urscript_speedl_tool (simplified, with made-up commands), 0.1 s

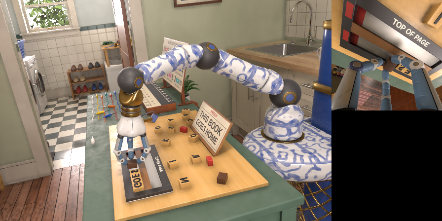R -153 423 735, -14 99 -2, 22 1 -98, 26, tips 0 -18 145, 21 8 146, -21 9 146. Base. Camera 480, -4 35 94, 99 11 0

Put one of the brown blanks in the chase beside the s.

speedl(in_tool([0.007, 0.015, 0.014, -0.03, -0.01, -0.04]), a=5)
rq_move(235)
set_thumb([0.000, 0.000, 0.000])
set_index([0.000, 0.000, 0.000])
set_middle([0.000, 0.000, 0.000])
set_base([0.000, 0.000, 0.00])
